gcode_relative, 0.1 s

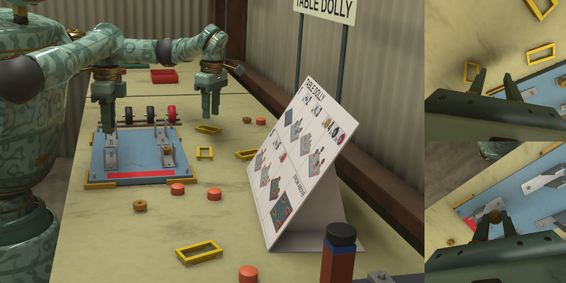R 429 -69 109, 0 -1 -100, -24 97 -1, 27. L 599 220 88, 0 0 -100, -21 -98 0, 39. Base. Camera 1071 -1131 495, -31 89 -33, 94 33 2

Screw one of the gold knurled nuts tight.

T1 G91 G1 X-0.6 Y2.1 Z-11.1 A-0.2 B0.2 C1.5 S17.0
T2 G91 G1 X5.8 Y23.1 Z-1.3
